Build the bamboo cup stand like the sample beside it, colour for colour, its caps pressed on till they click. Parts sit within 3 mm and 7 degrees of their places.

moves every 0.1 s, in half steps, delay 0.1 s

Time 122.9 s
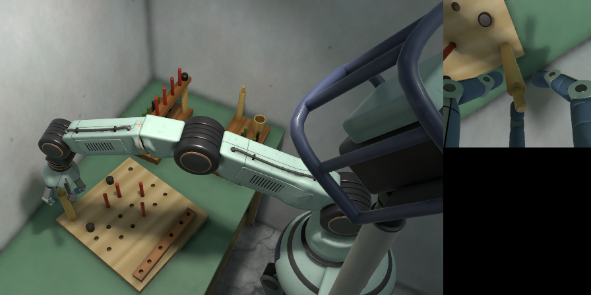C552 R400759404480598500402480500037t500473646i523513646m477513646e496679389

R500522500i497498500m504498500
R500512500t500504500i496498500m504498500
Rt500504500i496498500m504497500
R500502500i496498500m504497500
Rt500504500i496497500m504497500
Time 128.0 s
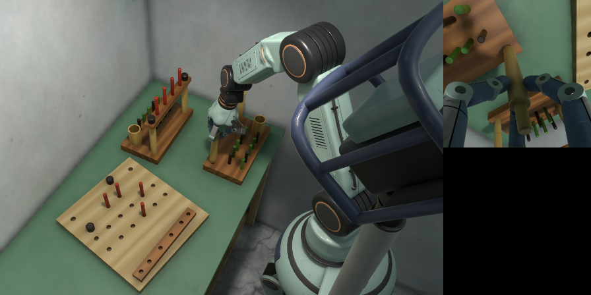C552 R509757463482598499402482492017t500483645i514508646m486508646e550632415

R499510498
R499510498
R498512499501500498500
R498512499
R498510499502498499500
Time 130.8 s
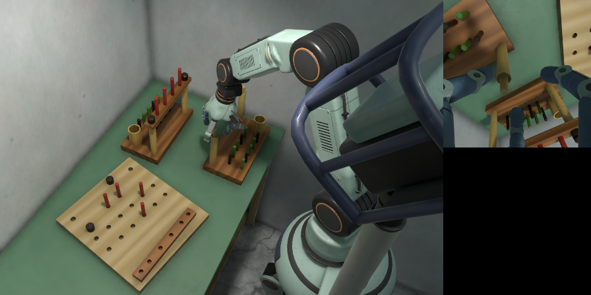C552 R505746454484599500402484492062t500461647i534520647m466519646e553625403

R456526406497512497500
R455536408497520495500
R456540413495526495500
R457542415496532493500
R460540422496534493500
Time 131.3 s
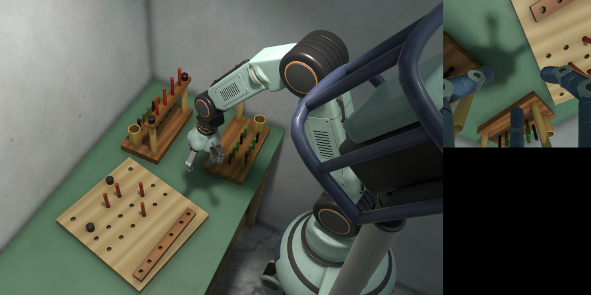C552 R495754432488599500401488509062t500461647i534520647m466519646e547626398

R461538425496536493500
R463536425496536493500
R463538425498534493500
R460542420498534493500
R457544415498532493500
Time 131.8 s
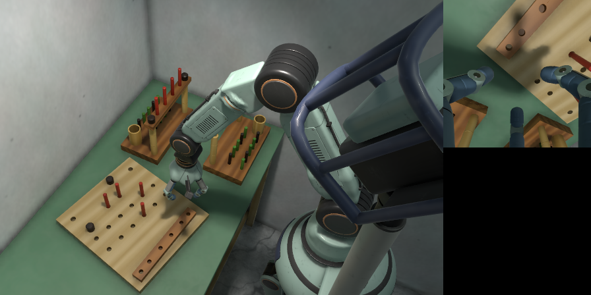C552 R483766409497600501410497543062t500461647i534520647m466519646e532632392

R458548413497526495500
R459552416499518498500
R464558423501510498500
R468560437500504500500
R480552461
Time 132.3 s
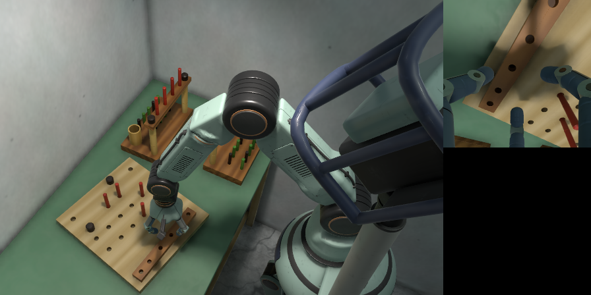C552 R474779390501600501417500556062t500461647i534520647m466519646e519641385

R494538484
R499520496
hold
hold
R500500500
R500502500t500505500i496497500m504498500
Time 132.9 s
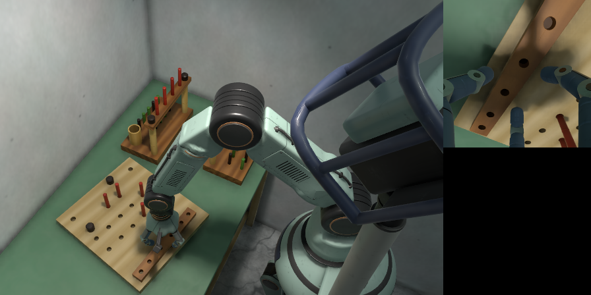C552 R472786386500600500417500556062t500461647i534520647m466519646e513647382

R498516501i495497500
R497530503t500505500m504498500
R497530503t500505500i495497500m504498500
R499524502t500505500i495497500m504498500
R500514500t500505500i495497500m504498500
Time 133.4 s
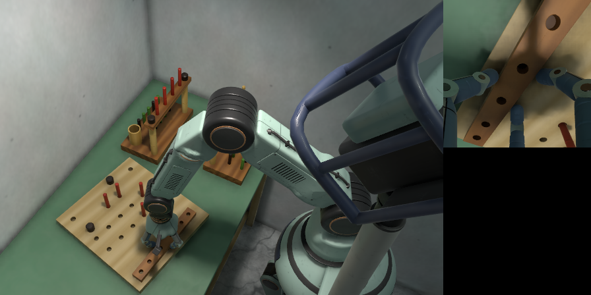C552 R471792386500600500417500556049t500468647i527516647m471517646e510652383

Rt500499500i499500500m504498500
Rm504497500
Rm504497500
Rm504497500
Rt500501500m504497500
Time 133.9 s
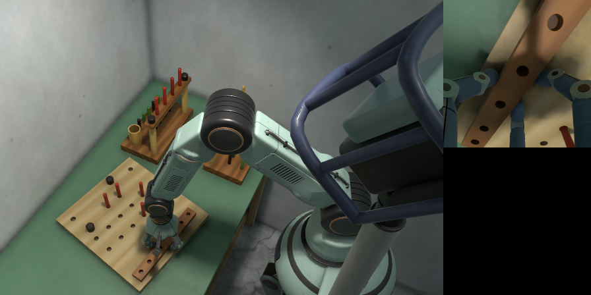C552 R471792386500600500417500556046t500466647i526516647m476515647e509652383

Rt500503499i498498499m501499499
Rt500506498i493495498m505496498
Rt500510497i489493496m508494496
Rt500510497i489493496m510493496
Rt500511497i493494497m509493496
R500498500i496494498m506493497
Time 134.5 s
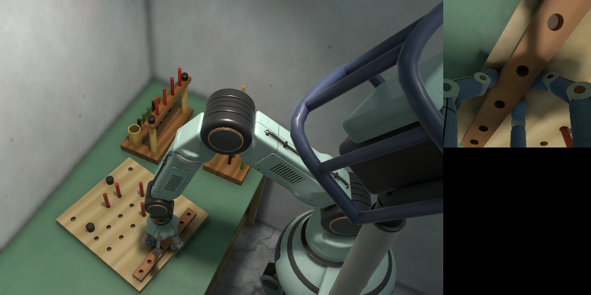C552 R471792386500600500417500556036t500468646i519514645m481513645e509652383

R500486500i498494499m503493498
R501472502t500510497m502492498
R510454515
R522438531i498493498m502491498
R534430549
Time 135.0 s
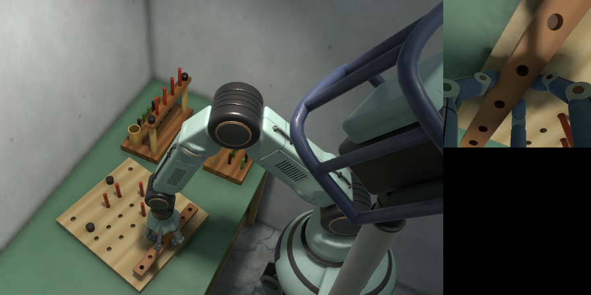C552 R473783390500600500417500556036t500468647i519513645m482513645e516645384

R545434563
R549438568i500493498m502492498
R550440572500498500500
R550444572500496500500
R550446572501496498500i500493499m501492498
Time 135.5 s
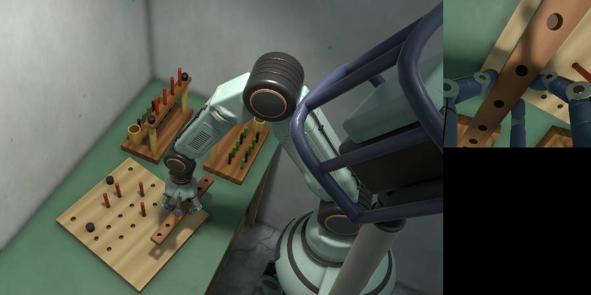C552 R485768406499600500417499555036t500467647i519513645m482512645e529634390

R552444575501494498500
R552444575501494498500
R551446577501494498500
R549446578501496498500i501493499m500492499
R544448581501496498500
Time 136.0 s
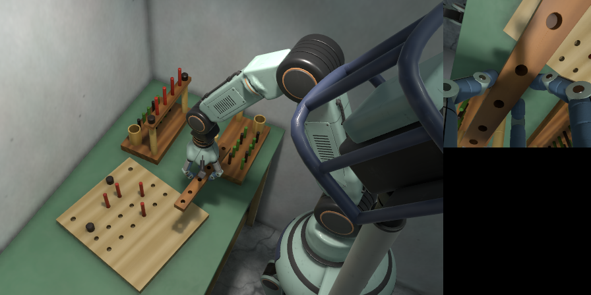C552 R501751428500600499414500550036t500467647i519512645m482512645e548625395

R541450584501494498500
R535454589501494498500
R525460594502494501500
R518466599
R515472600501496498500i494496497m506495497
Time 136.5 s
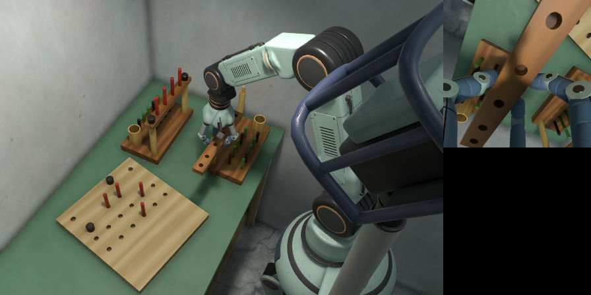C552 R509739453499600499411500546036t500467647i520512645m481512645e554624401

R513478601501496498500
R510480603
R510484605502498501500i497494499m503494498
R510490605
R509504592
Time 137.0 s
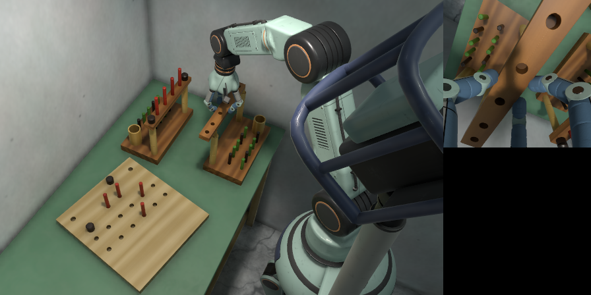C552 R512735481500600499410500544034t500467647i517513645m484513645e552632415

R508516575
R505524547
R502526521i498493498m502493498
R501518504
R500506500
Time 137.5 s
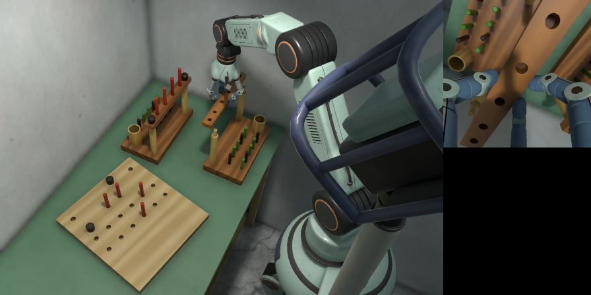C552 R514740492500600499410500544034t500467647i517513645m484513645e550638424

hold
hold
R514504494498498499500
R529510487496498499500
R526512489
R515514492498500499500i499492498m501493498
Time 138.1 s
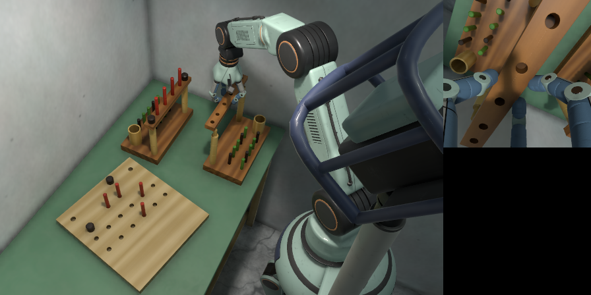C552 R517742491500600498410501543034t500467647i517513645m484512645e551637424

hold
hold
R500500500i496496498m504495498
hold
hold
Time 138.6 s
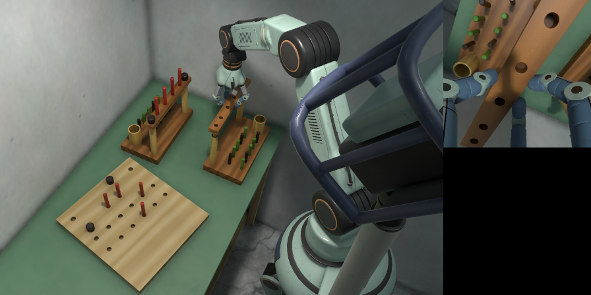C552 R518743490500600498410501543034t500467647i518512645m484512645e551637424

R500500500
R502504501
R502508501i497494497
R500510500
R500510500
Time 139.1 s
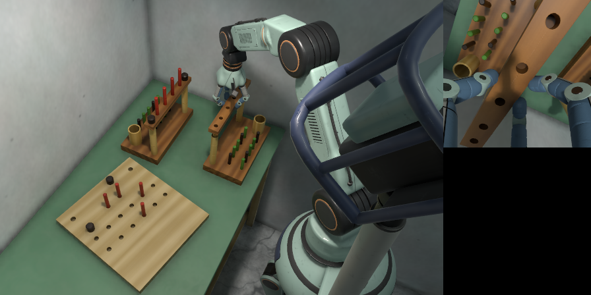C552 R519745490500600498410501543033t500467647i517513644m484513645e551638425

R500510500
R500512500
R500512500
R500510500
R500510500
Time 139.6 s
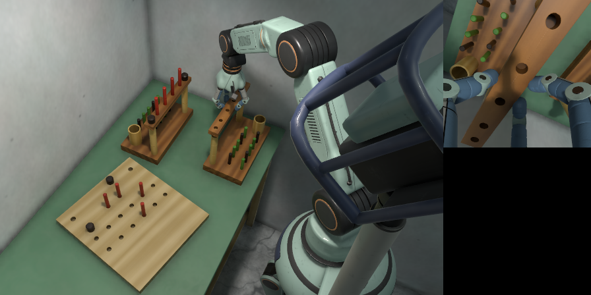C552 R519748490500600497410501543033t500467647i517513644m484513645e550639426

R500510500
R500510500i498494499m503493497
R500510500
R500512500
R500510500
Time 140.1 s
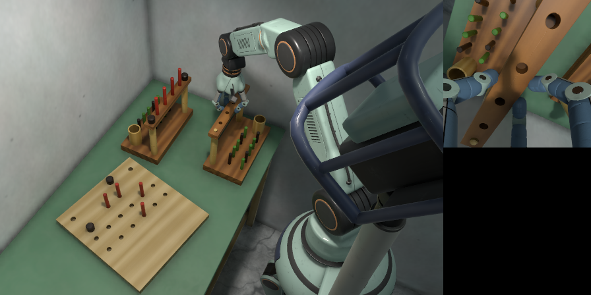C552 R519750490500600498410501543033t500467647i517513644m484513644e550640427

hold
hold
R500502500t500507498i499496499m502496499
Rt500502500i500499500m500499500
Rt500498500i501501500m499501500
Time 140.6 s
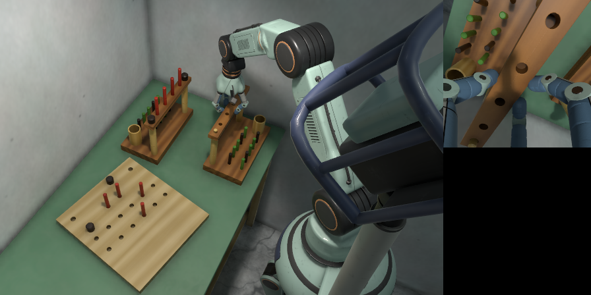C552 R519752490500600498410501543034t500467647i517513645m484513644e550640427

Rt500496500i503502500m497502500
Rt500494499i509504500m491504500
Rt500494499i513505501m486505501
Rt500498500m488504502
Rt500502501i507502502m492502502
